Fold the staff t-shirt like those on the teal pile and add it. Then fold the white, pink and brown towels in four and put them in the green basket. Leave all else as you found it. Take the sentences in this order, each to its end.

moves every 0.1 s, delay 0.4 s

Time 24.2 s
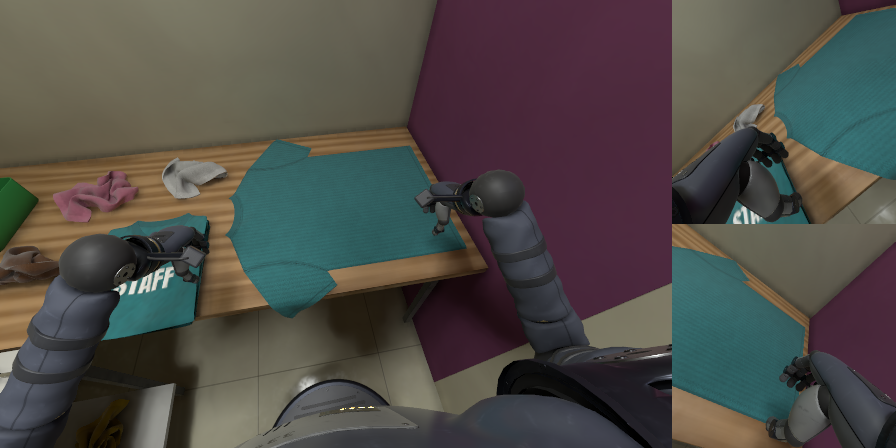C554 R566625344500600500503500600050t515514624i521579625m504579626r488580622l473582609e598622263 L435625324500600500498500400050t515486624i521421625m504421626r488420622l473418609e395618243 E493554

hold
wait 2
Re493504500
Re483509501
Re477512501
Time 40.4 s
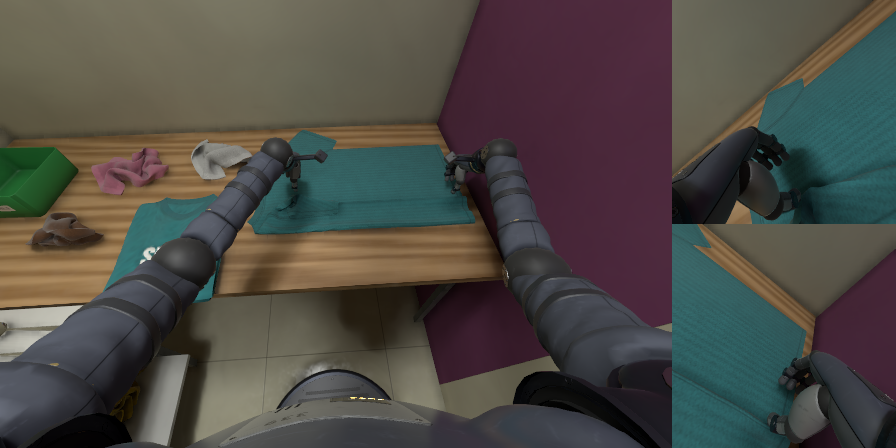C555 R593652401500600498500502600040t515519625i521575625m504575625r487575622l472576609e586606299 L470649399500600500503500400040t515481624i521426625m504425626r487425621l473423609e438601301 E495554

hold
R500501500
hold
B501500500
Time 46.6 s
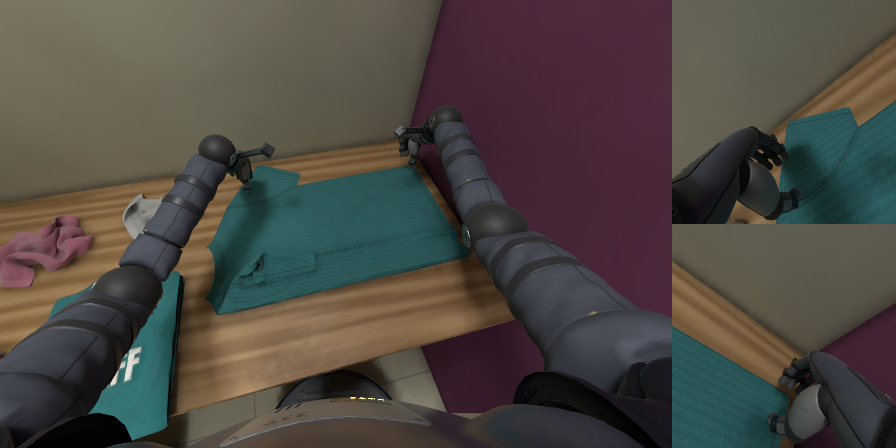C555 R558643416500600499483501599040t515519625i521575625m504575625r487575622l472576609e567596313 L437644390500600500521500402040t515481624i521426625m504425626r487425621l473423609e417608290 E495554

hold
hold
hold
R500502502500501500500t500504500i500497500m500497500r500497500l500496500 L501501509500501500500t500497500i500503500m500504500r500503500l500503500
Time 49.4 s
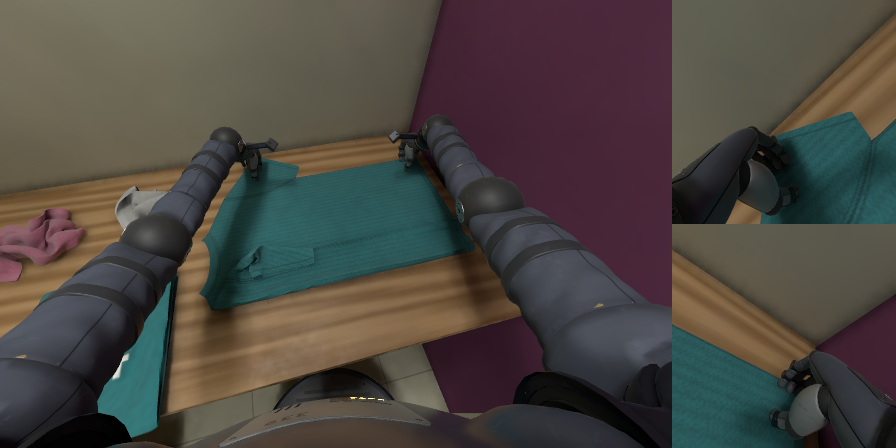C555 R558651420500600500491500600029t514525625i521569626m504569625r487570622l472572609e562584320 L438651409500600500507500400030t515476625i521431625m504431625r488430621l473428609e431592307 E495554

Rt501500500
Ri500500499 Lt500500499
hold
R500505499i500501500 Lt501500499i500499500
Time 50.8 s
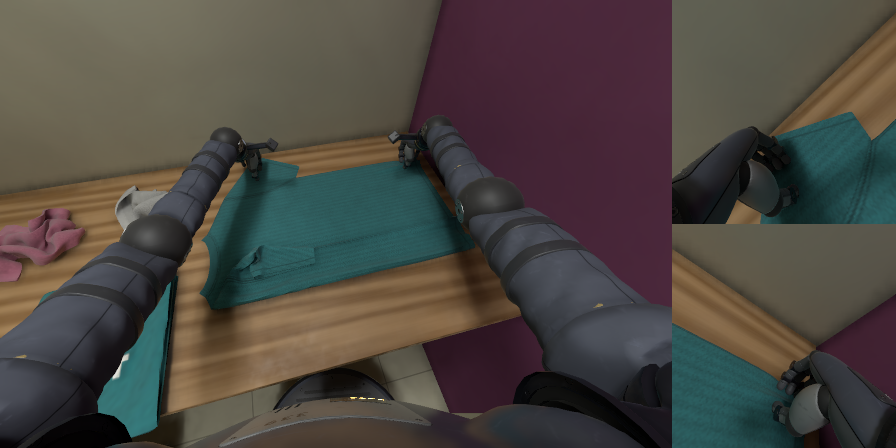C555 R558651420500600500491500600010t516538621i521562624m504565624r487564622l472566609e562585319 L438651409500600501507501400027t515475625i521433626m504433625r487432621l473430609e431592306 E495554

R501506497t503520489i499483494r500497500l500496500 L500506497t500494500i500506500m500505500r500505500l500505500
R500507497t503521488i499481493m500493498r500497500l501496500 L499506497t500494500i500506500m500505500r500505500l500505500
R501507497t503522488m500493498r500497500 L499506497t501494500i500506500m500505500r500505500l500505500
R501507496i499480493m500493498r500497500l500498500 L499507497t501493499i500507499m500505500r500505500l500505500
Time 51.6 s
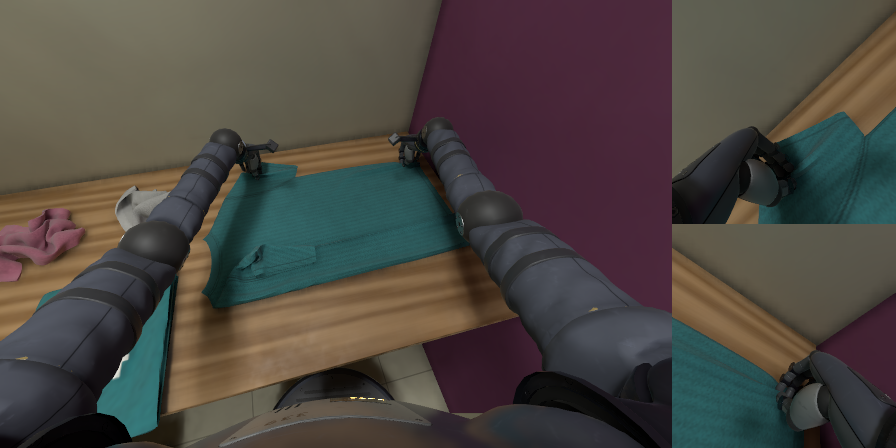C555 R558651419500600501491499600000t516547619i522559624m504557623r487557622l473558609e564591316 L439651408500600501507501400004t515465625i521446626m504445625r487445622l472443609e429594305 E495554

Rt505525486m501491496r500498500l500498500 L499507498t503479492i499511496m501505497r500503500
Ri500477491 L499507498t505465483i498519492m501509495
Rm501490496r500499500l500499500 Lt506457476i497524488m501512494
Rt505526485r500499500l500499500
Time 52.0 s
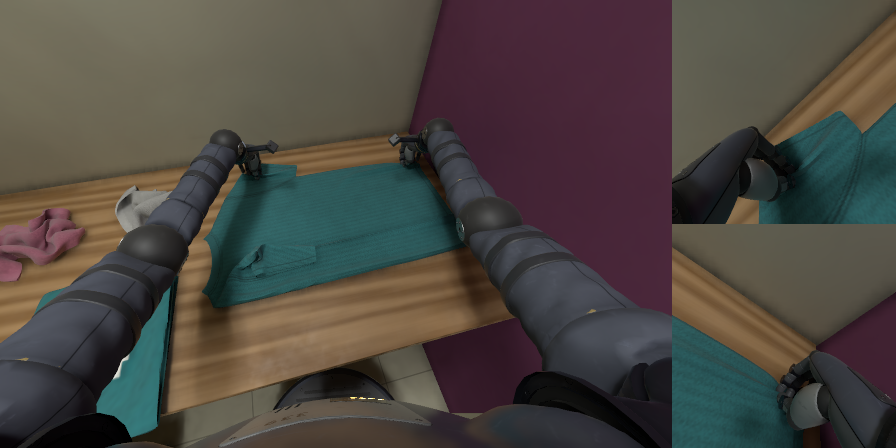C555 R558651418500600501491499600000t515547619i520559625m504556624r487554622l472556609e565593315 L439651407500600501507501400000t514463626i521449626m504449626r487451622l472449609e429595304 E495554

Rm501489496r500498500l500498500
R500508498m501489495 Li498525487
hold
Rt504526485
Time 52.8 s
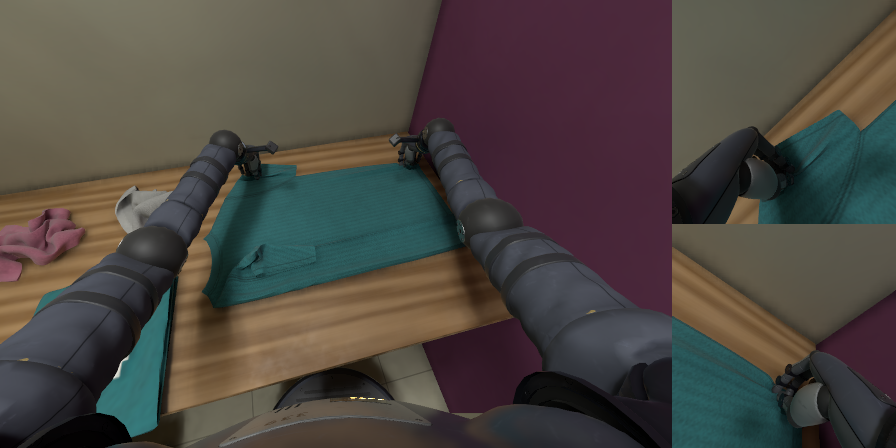C555 R559651418500600501491499600000t516549620i526555625m505556625r487551622l472552609e565593315 L439651407500600501507501400000t514459625i521448626m504449626r487453622l472452609e428596304 E495554

R500503498500500500500 L500498498500499500500m501512493
R500500497501500500500r500499500 L500494497
R501498496502499500500t505526484 L500491495501499501500
R501495496502499500500m500487494 L502489493
R502493495503500501500l500499500 L503487490501499500500
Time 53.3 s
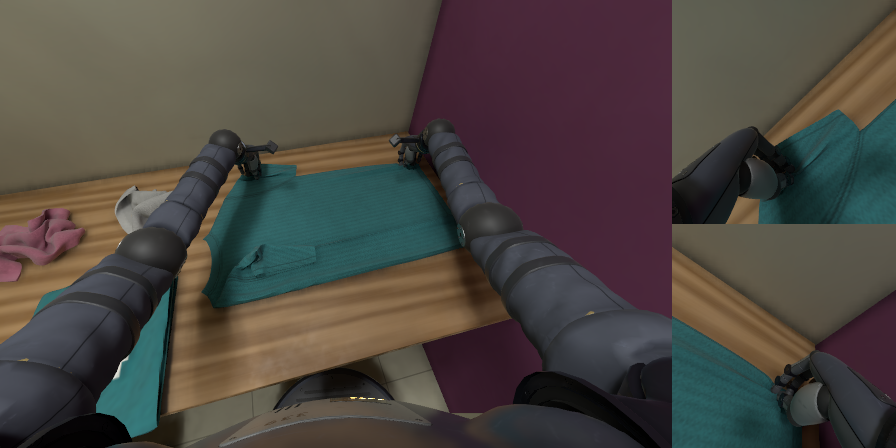C555 R559651417500600502491498600000t516549620i527554625m505556625r487550622l472552609e565594314 L439650406500600500507500400000t514459625i521447626m504449626r487453622l472452609e428596303 E495554

R502491494503500501500t505525485r500499500 L503485487501499500500
R502490492504499500500i492483492 L504484483502499500500
R502489490504499500500t505525485 L505483480502499500500
R503490488504499501500i493482491m502486493 L505483477502499500500
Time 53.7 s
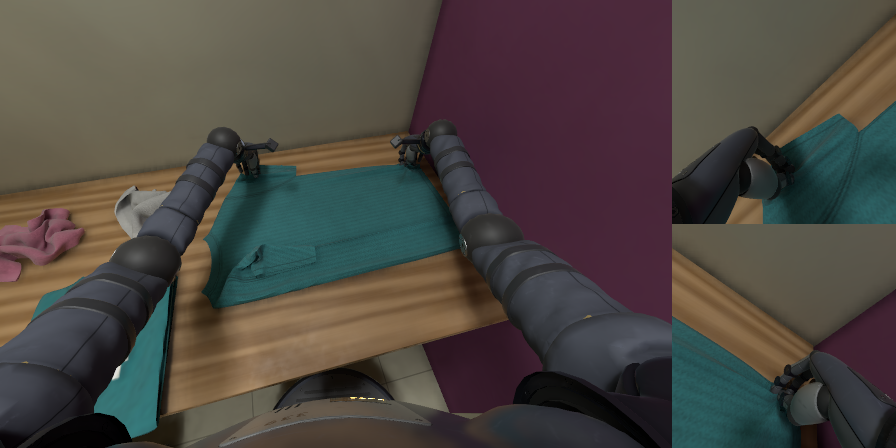C555 R559649416500600505490495599000t515550620i527553624m504556626r487549622l472551609e567598311 L439646404499600502509502400000t515459625i521447626m507449626r487453622l472452609e425599300 E495554

R504489488504499501500i495481491 L506482474
R504489487504499500500 L507482471501499500500
R504489486504499500500i498479490 L508482469502499500500
R504489485504499501500t508525485 L508482467502499500500
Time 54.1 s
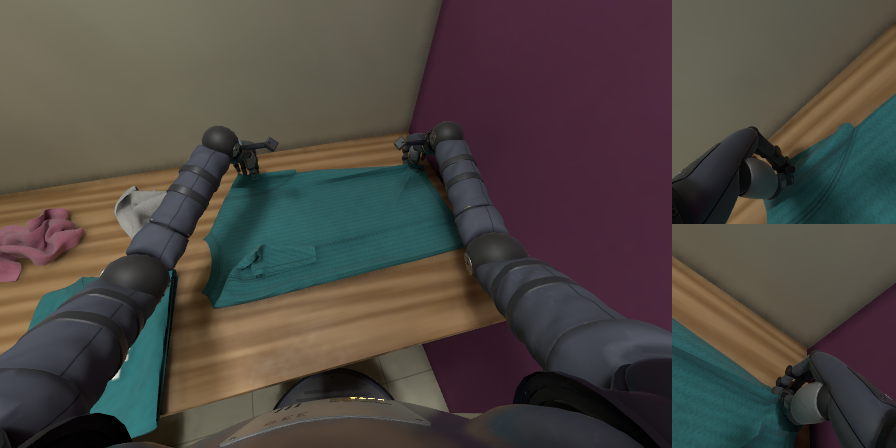C555 R560644412499599511489489599000t514551620i524554625m503556626r487548622l472551609e571606304 L441638395499600505511506401000t515459625i521447626m507449626r487453622l472452609e419605293 E495554

R504489485504499501500 L508483466501499500500
R505494484504499501500 L509490464501499501500
R505500484504499501500 L509499463502499501500e490511479
R505505484505499501500 L509508463502499500500
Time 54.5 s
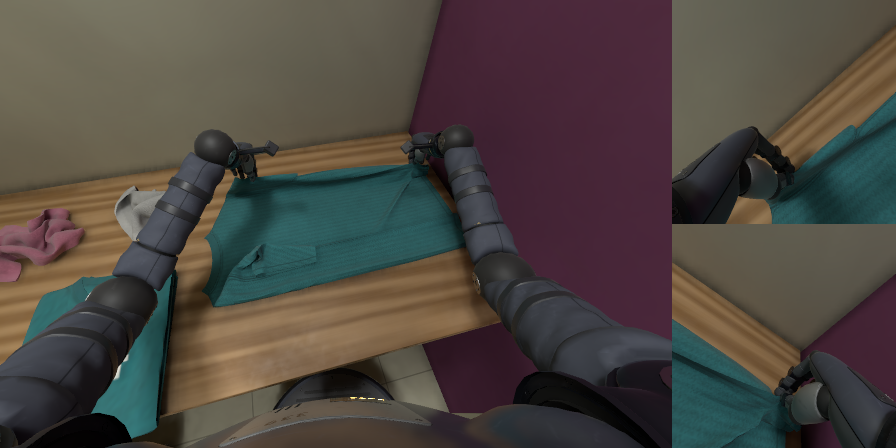C555 R561639407499599517488483598000t511551620i520554625m505557627r487548622l472551609e575611299 L444631384499600508512508401000t515459625i521447626m507449626r487453622l472452609e415609287 E495554

R504508484505499501500 L509514464501499500500
R504510484504499500500 L509517466501499500500
R504511485504499500500 L508516468502499500500
R504511487504499501500 L507516471502499500500
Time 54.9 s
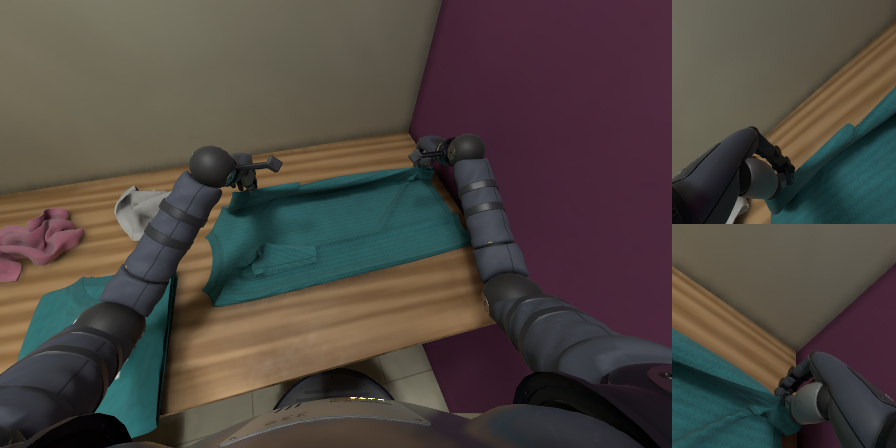C555 R563637400497597523487477596000t511551620i520554625m505557627r487548622l472551609e578616291 L447627368498599512513512402000t515459625i521447626m507449626r487453622l472452609e410614279 E495554

R504511488504500501500 L506516474502499501500
R503510491504500501500 L505516479
R502510493504499501500 L504515483501499500500
R502509494504499501500 L503514487501499500500
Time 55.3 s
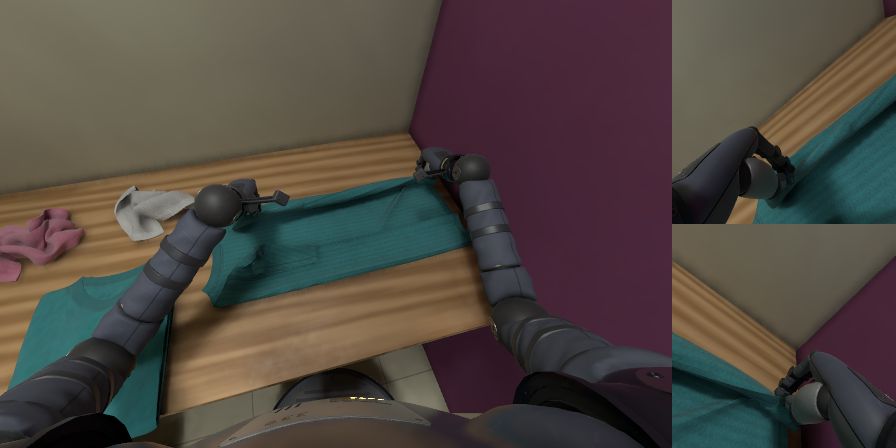C555 R565642393496595530485470594000t511550620i520554625m505557627r487548622l472551609e582622280 L452635352498599515515515402000t515459625i521447626m507449626r487453622l472452609e408621264 E495554

R502509494504499500500 L503514490502499500500
R501508496503499500500 L502513492
R501508497503500501500 L502512493501500501500e497501491
R501508498503500501500 L501510495501499501500e497500493
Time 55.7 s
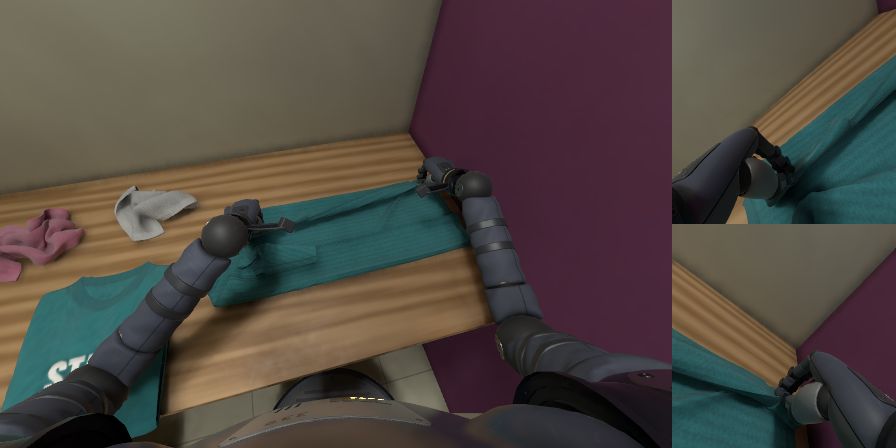C555 R566645390494593536485464592000t511550620i520554625m505557627r487548622l472551609e583625274 L453641345497599517516517403000t515459625i521447626m507449626r487453622l472452609e407623255 E495554

R501507498 L500509497501499500500e499501494
L500506498
R500503500
R500503500500500500500
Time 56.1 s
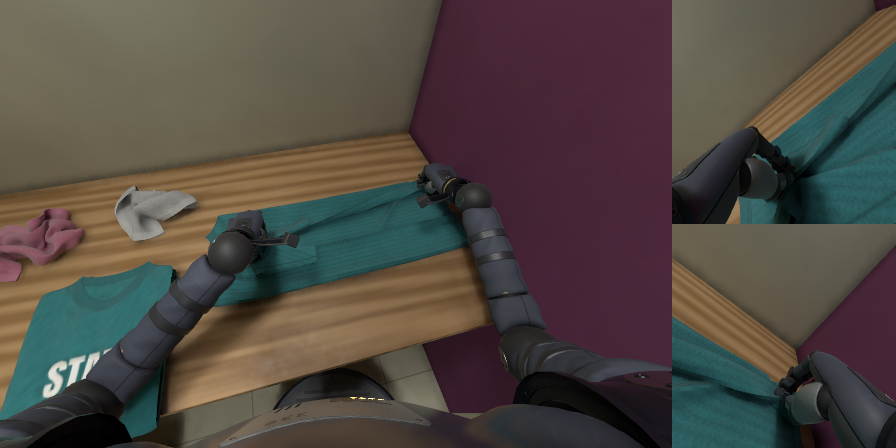C555 R566648389493592539485460590000t511550620i520554625m505558627r487548622l472551609e584626271 L454645342496598519517519403000t515459625i521447626m507449626r487453622l472452609e407624252 E495554

hold
hold
hold
L500500501
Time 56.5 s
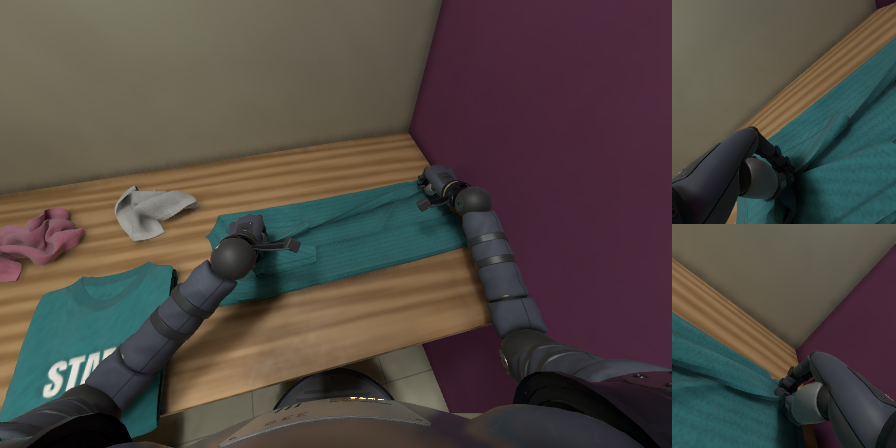C555 R566649389493591541485459590000t511550620i520554625m505558627r487548622l472551609e584626270 L454647341496598519518520404000t515459625i521447626m507449626r487453622l472452609e407625250 E495554

hold
L501501501
hold
hold
hold
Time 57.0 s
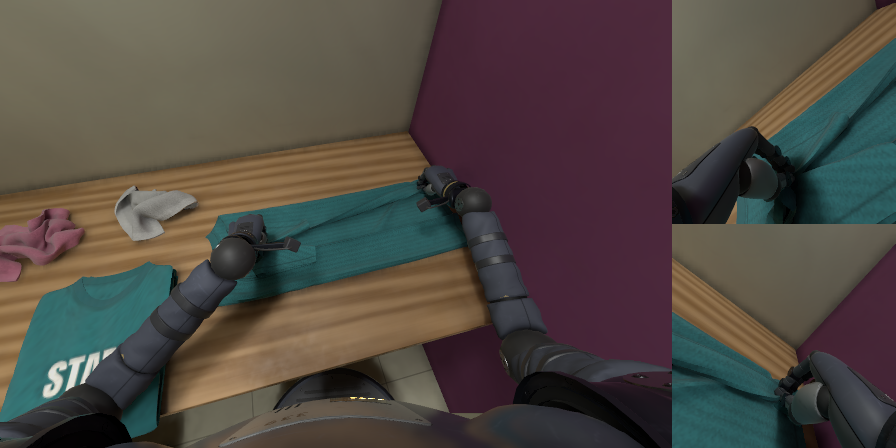C555 R566649389493591541484459590000t511550620i520554625m505558627r487548622l472551609e584626270 L454647342496598519518520404000t515459625i521447626m507449626r487453622l472452609e407625251 E495554

hold
R501502499498500500500t509525485i499480490m500485492 L500500500t506461477i497525488l500499500
R501501498497500499500t507512494i500489495m499493495r500507501l499506501 L500499499499500500500t504475487i498514494m498504496r499493501l499494501
R501500498496500499500t505488502i500506499m499506498r500517501l499514501 L500499499t501501497i500492500m498489499r499484501l499482501
R501500497496500499500t504473504i499517500m500512498r500520500l500521500 L500499499499500500500t500518500i500482499m498481501r500481500l500475500
R501500497496500499500t504468505i499519500m500513498r501514499l501514500 L500499499499500500500t501522501i501481499m499483500r500482499l501481499
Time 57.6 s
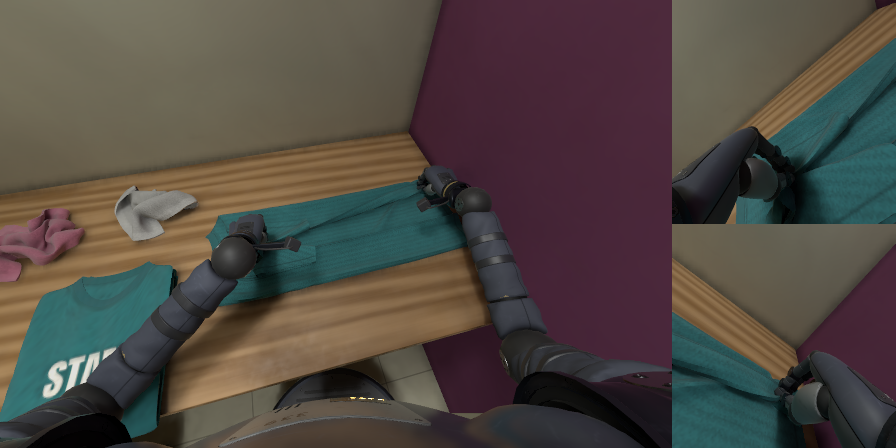C555 R566649389493591540484459590000t511550620i521554625m505558627r487548622l472551609e584626270 L454647342496598519518520404000t515459625i522447626m507449626r487453622l472451609e407625251 E495554

R500499498496500499500t502476503r500509499l501508499 L500498499499500500500t500520502i500485499m499488500r501489499l501491499
R500498498496500500500t500491501i500505500m500504500r500505499l501505499 L501499499499500499500t500508500i500495499r501494500l501497499
R500499497495500500500t500496500 L501499499498500499500m500499500
R500499497496499499500t500498500i500499500 Li500501500r500499500
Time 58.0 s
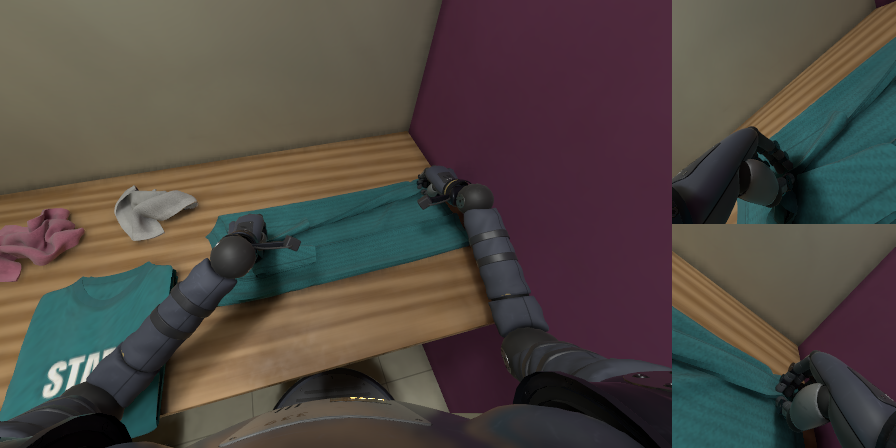C555 R567649387494594535484465592023t515529623i521568625m504568625r488567622l472569610e585625270 L454646341496598518518518403023t515471624i521433626m504432626r487434622l472428610e407625251 E495554

R501499497496499499500l500501500 L500499499499500500500
R501499497496500499500t500501500 L500499498499501500500
R501499498496500499500t500506500i500499500m500499500r500496500l500496500 L500499499499501500500
Rt501513498i500495499m500497499 L500500500499500500500
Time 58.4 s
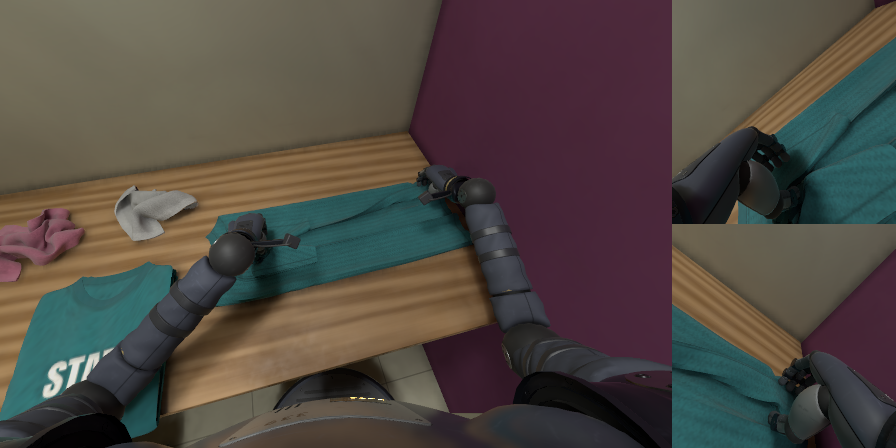C555 R567648386495596529483471594037t515520624i521573625m504572625r487572621l473574609e585625272 L455646341497599516518516403035t515479624i521428625m504428625r488428622l472426609e407624252 E495554

Rt500502500i500499500m500499500
R500501499t500496501i500501501m500501501r500503500l500503500
Rm500502501 L500500499
Rm500501500
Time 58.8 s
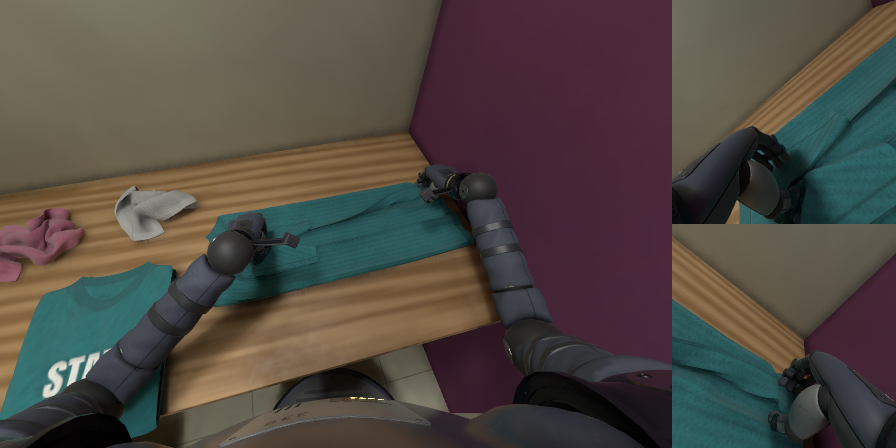C555 R567648385496597524483476595034t515523624i521572625m504572625r488570621l472572609e586624273 L455645340497599514517515403035t515479624i521428625m504428625r487428622l472425609e407624252 E495554

R501500497498500500500t500499500 L500498500499500500500
R501500493496500499500 L500495500498501499500
R502499491494500499500 L500491500497501499500
R502498488493500499500 L500488500497501500500
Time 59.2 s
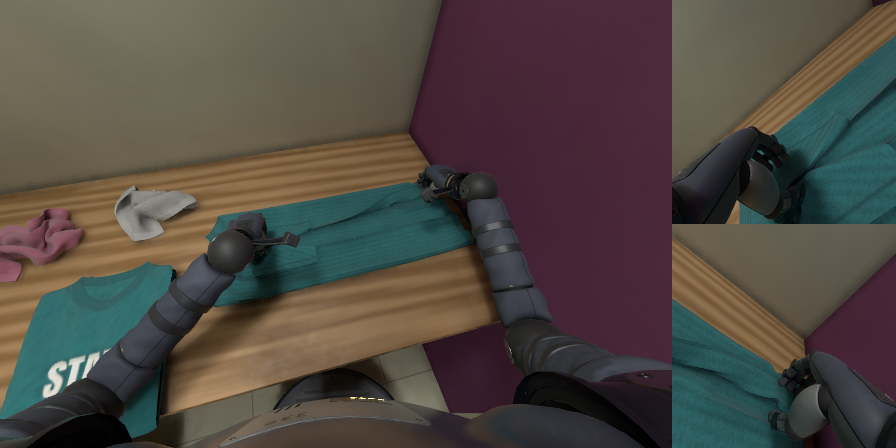C555 R567648385496597524483476595035t515522625i521572626m504572626r487572621l472574609e586624273 L455645340497599514517514403035t515479624i521428625m504428625r487428622l472425609e407624252 E495554

R503497487492500499500 L500486500496502500500
R503496485491501499500 L500484500495502499500
R503492484493502499500 L500482502496503499500
R502489482495503499500 L500481503497505499500
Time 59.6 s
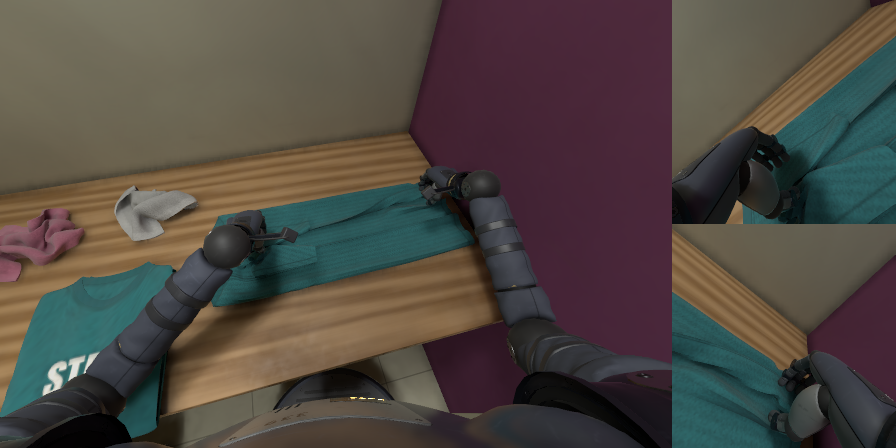C555 R568647381497599516482484597035t515522624i521572626m504572625r487572621l472574609e588623273 L455641340498599510516511402035t515479624i521428625m504428625r487428622l472425609e407624255 E495554

R500484482496504499500 L499480504497507500500
R499479482496504499500 L499479505498507500500
R498476484497504500500 L499480507498506500500
R498476485497504500500 L499481508498505500500
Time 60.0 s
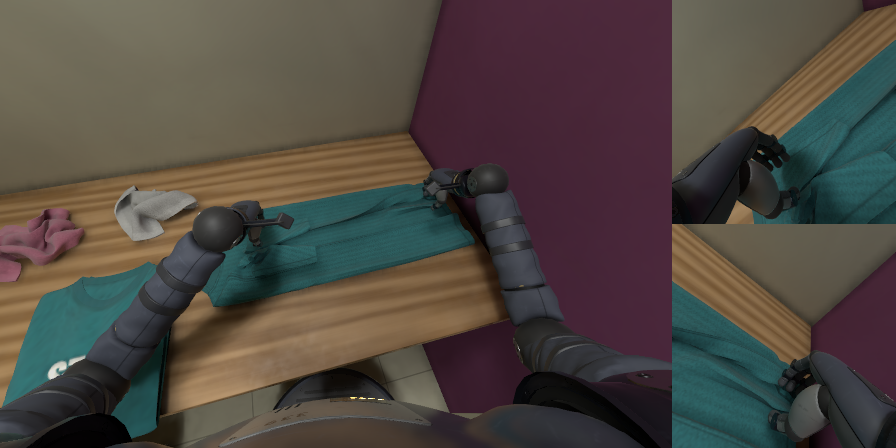C555 R569645374499600507484493599035t515522624i521572626m504572625r487572621l472574609e589622273 L455635340500600505512505401035t515479624i521428625m504428625r487428622l472425609e407622259 E495554

R498477487497503500500 L499484507498504500500
R498481490498502500500 L500487505499504500500
R499489494 L500493503
hold
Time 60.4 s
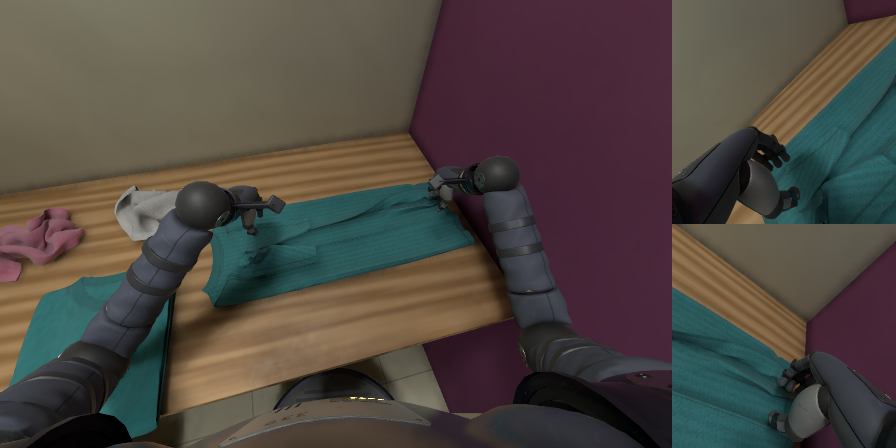C555 R569634366500600502491498600035t515522624i521572626m504572625r487572621l472574609e591622272 L454625343500600501502501400035t515479624i521428625m504428625r487428622l472425609e406618268 E495554

L500500500
hold
hold
hold
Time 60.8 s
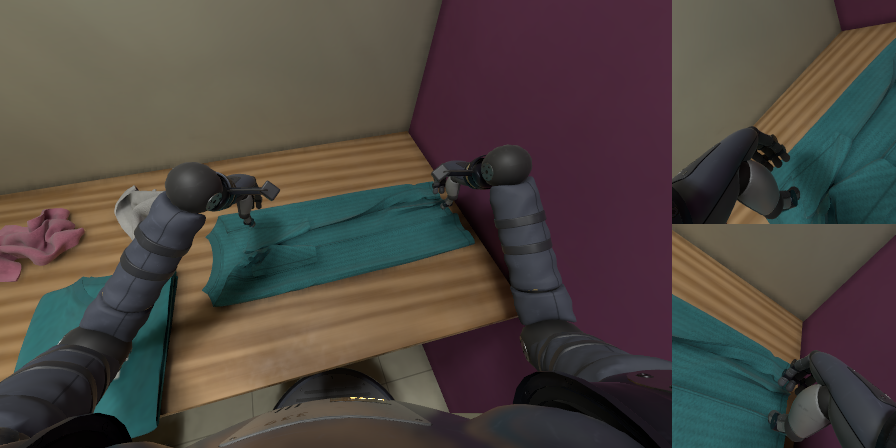C555 R568629363500600500493500600035t515522624i521572626m504572625r487572621l472574609e592621273 L454621344500600500498500400035t515479624i521428625m504428625r487428622l472425609e406616271 E495554

R499501500
R498501501 B500500498
R498500501 L501501500 B500500497
R498500501 L503501501500501500500 B500500495
R497500501500499500500 L504501502 B500500493
R496501502 L504500502 B500500491
R495501503500499500500 L503500501500501500500 B500500490
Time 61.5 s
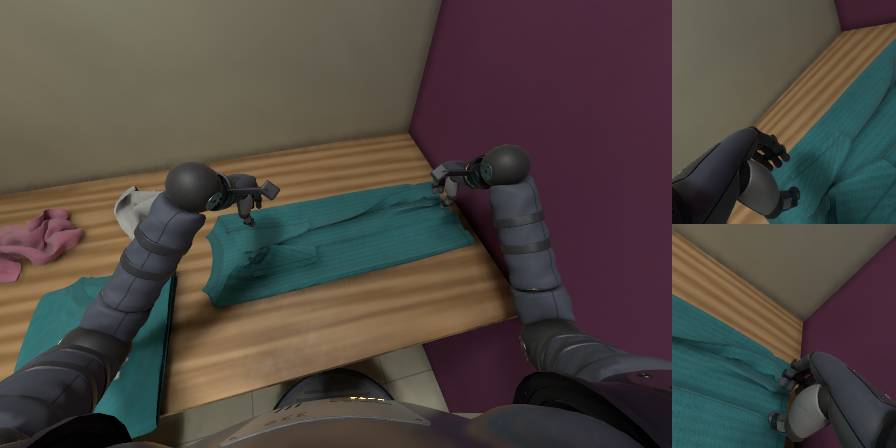C555 R568629363500600500493500600035t515522624i521572626m504572625r487572621l472574609e592621274 L455621344500600500499500400035t515479624i521428625m504428625r487428622l472425609e406616271 E495554

R493500503500498500500 L503500501 B500500489
R490500504 L503501501 B500500487
R489501505500498500500 L503501501 B500500485
R488501505500498500500 L503500501500501500500 B500500484
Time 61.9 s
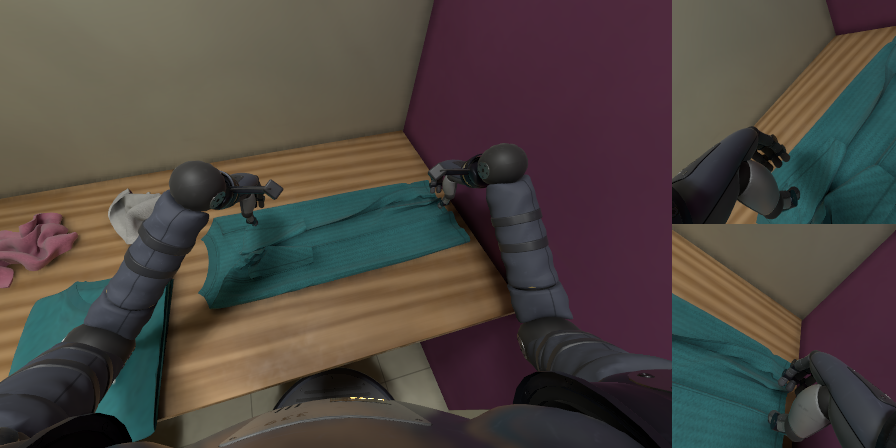C555 R566629364500600500492500600035t515522624i521572626m504572625r487572621l472574609e591621275 L456621345500600500497500400035t515479624i521428625m504428625r487428622l472425609e407616272 E495554

R486500505500497500500 L503500501 B500500483
R484500506500497500500 B500500483
R483501506500496500500 L502500500 B500500481
R482501506500496500500 L502500501500501500500 B500500480
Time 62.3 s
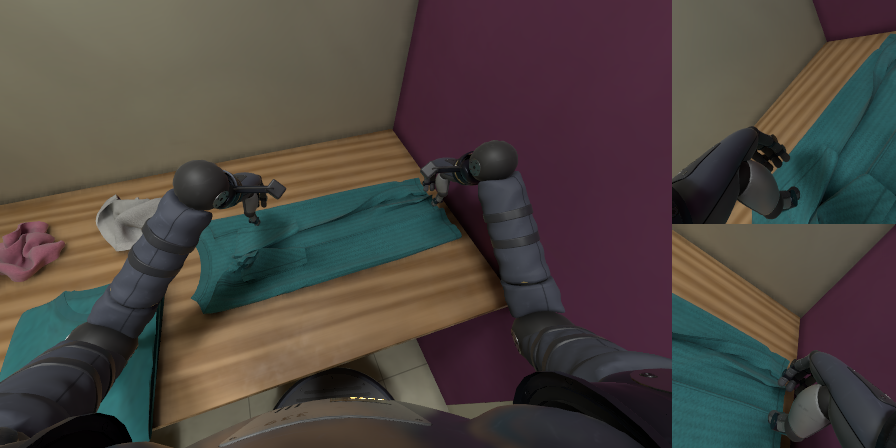C555 R562629366500600500489500599035t515522624i521572626m504572625r487572621l472574609e589621277 L457621346500600500496500400035t515479624i521428625m504428625r487428622l472425609e408616273 E495554

R481500506500497500500 L503501501 B500500479
R480500507500496500500 B500500478
R479500507500496500500 L502500500 B500500477
R478501506501496500500 L502500501 B500500477
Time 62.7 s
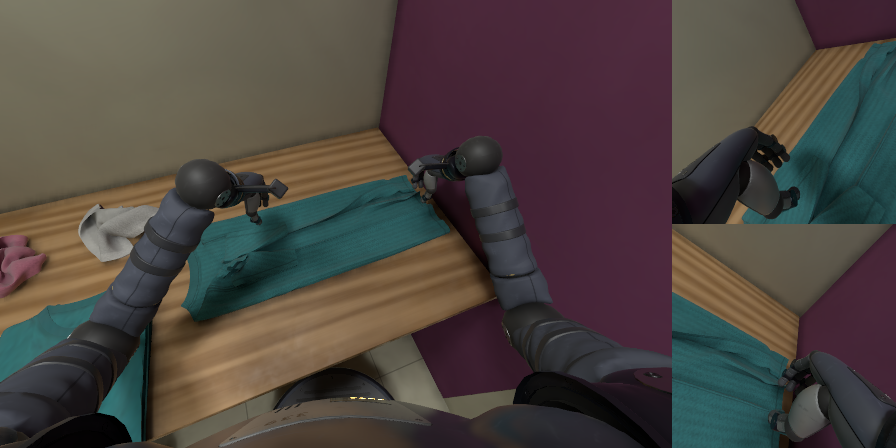C555 R554629369500600499483501599035t515522624i521572626m504572625r487572621l472574609e585620281 L458621346500600500495500400035t515479624i521428625m504428625r487428622l472425609e409616274 E495554

R477501506501496500500 B500500476
R476500506500495500500 L501501500500501500500 B500500476
R475500506500495500500 B500500475
R474501506500495501500 B500500475
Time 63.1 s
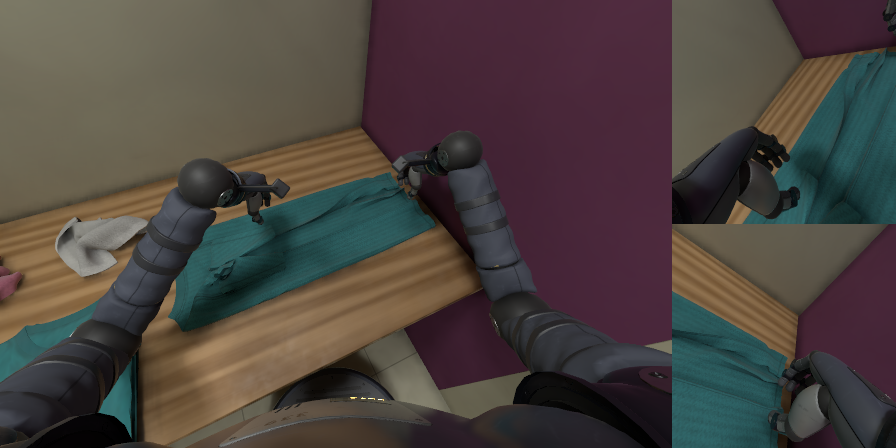C555 R545629372500600500478500597035t515522624i521572626m504572625r487572621l472574609e581620285 L459621346500600500495500400035t515479624i521428625m504428625r487428622l472425609e409616274 E495554

R474500505500495501500 L501501500 B500500475
R474500505500495500500 B500500476
R474500504500495500500 L500500500 B500500476
R474500504500495500500 B500500475
